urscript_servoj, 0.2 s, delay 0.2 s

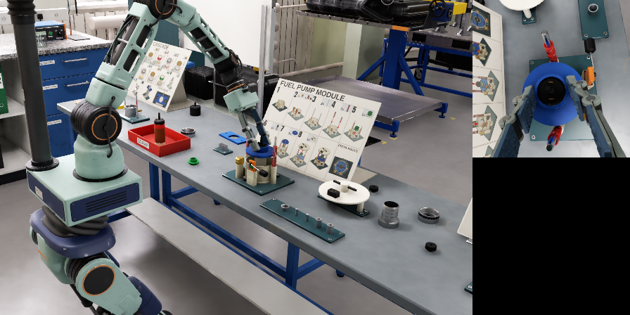R joints 2 27 8 105 -46 54 -67, 534 -115 130, 10 -52 -85, -98 -19 0, 48. Torso joints 348. Base. Camera -539 -1217 725, 61 69 -39, 76 -65 2
servoj([0.0428, 0.4771, 0.1340, 1.8320, -0.7948, 0.9383, -1.1645])
rq_move(166)
set_torso([0.348])
set_base([0.000, 0.000, 0.0000])

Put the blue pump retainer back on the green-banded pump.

servoj([0.0266, 0.5302, 0.1148, 1.8546, -0.8358, 0.8811, -1.0989])
rq_move(184)
